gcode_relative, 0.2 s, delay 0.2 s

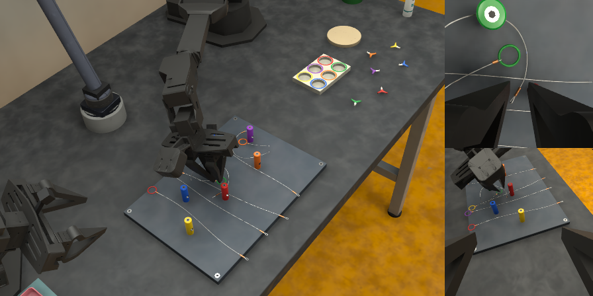R 306 -329 193, 30 76 -58, 91 -40 -6, 66. L 354 -65 34, 30 -1 -96, 95 9 29, 14. Camera 759 -598 819, -40 56 -72, 85 52 -7

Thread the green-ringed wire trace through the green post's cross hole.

T2 G91 G1 X1.8 Y6.2 Z-0.1 A-1.9 B3.2 C6.5 S14.0
